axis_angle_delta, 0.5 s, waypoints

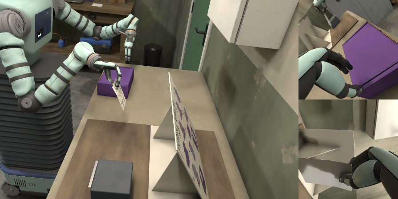R 518 -345 204, 39 -66 -65, 85 -2 53, 0, tips 13 35 104, 19 42 105, 4 43 105. L 512 110 132, 1 -6 -100, -11 99 -6, 35, tips 13 -15 105, 17 -63 105, 4 -64 106. Base. Camera 632 -1162 657, 2 85 -53, 99 4 10

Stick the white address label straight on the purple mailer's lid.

right position: -2.6 16.3 -1.5; rotation: -0.01 -1.00 -0.08 6.5; thumb: 0.3 1.9 -0.8; index: -0.2 -1.1 -0.5; middle: 0.0 -0.6 -0.3
left position: 0.1 -2.5 -0.3; rotation: 0.14 0.04 -0.99 0.7; thumb: 0.0 0.0 -0.1; index: 0.0 0.0 0.0; middle: 0.0 0.0 0.0
base: 0.0 0.0 0.0
